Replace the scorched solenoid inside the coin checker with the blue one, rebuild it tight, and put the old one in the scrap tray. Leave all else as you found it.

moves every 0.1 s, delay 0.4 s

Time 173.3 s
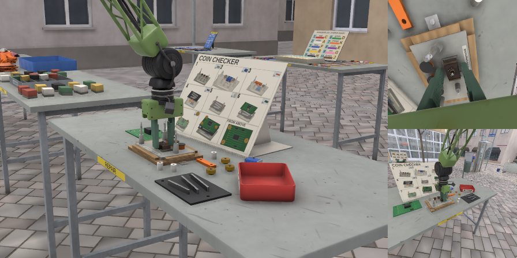C513 R478591570500600500415500448038e416441526

R500500500500500500476
hold
hold
hold
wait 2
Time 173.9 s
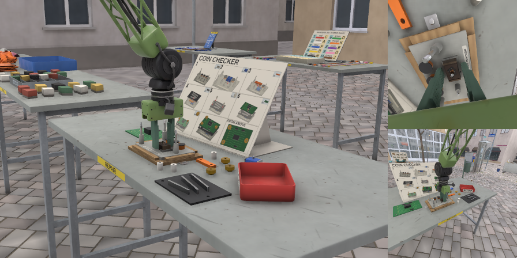C513 R478592570500600500415500448035e416441526

hold
R500498500
R500495500
R500491500
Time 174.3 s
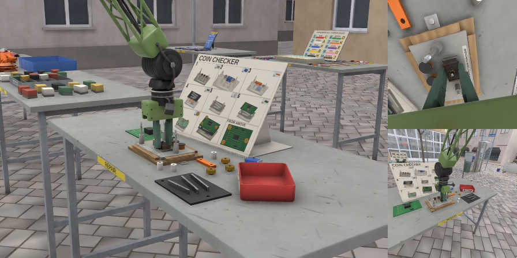C513 R478592570500600500415500448025e416441526

R500487500
R502475498
R504464495
R510459486
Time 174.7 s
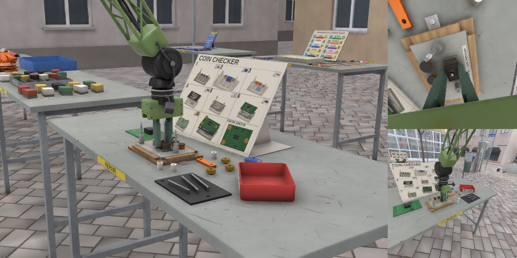C513 R478590570500600500415500448025e415440525

R517463478
R524479468
R527496463
R528515462
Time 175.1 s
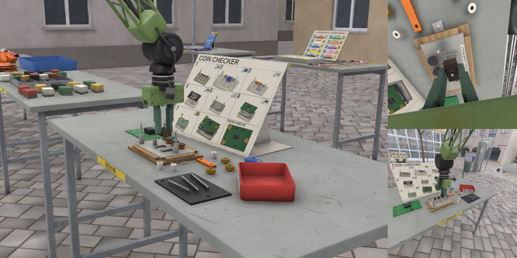C513 R480577567500600500415500448025e410434520

R526526465
R522536471
R517540477
R511540485
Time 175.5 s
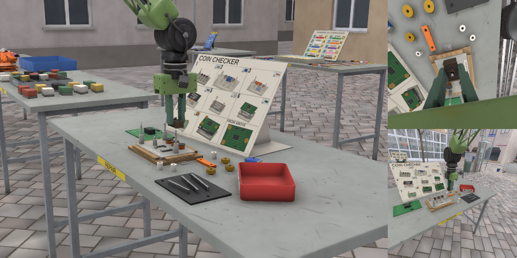C513 R490573552500600500415500448025e415433510

R506534492
R502523497
R500512499
R499505500
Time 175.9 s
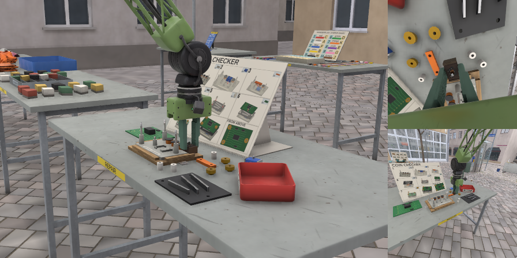C513 R498590542500600500415500448025e427442508

R500503500
hold
hold
hold
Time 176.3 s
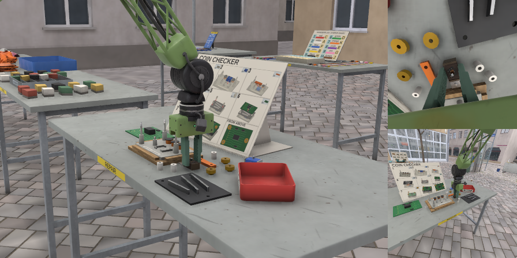C513 R498596541500600500415500448025e430445509

R500500501500500500512
hold
hold
hold
R500499500
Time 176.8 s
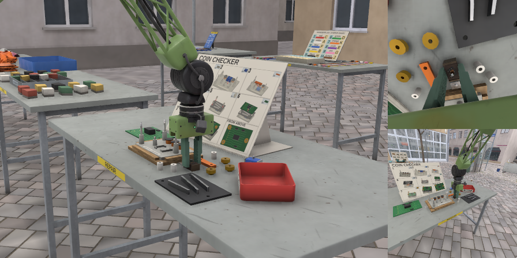C513 R498597541500600500415500448025e430446509

R500496500
R500491500
R500484500
R502479500
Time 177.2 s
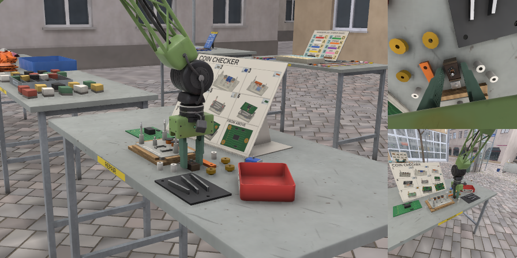C513 R498597541500600500415500448037e430446509

R514477502500498500500
R529479505500496500500
R544485508500493500500
R551491510500491500500
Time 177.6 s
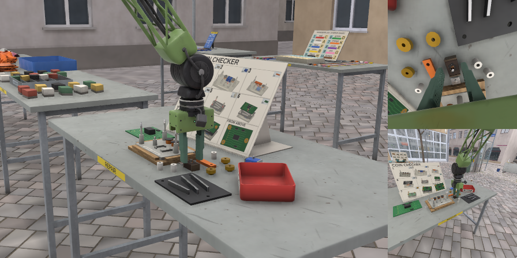C513 R498590542500600500415500448037e427442508

R555498511500490500500
R555502510500490500500
R551507509501490500500
R544512508501491499500
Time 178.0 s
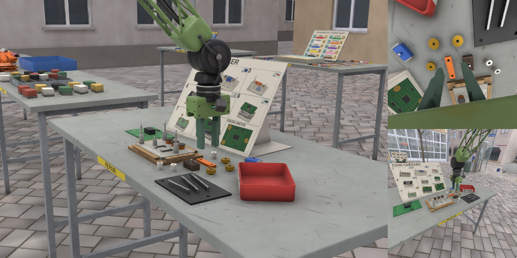C513 R515583544500600500420500440037e433448508

R530514506500493499500
R517514504500495499500
R507509502500497499500
hold
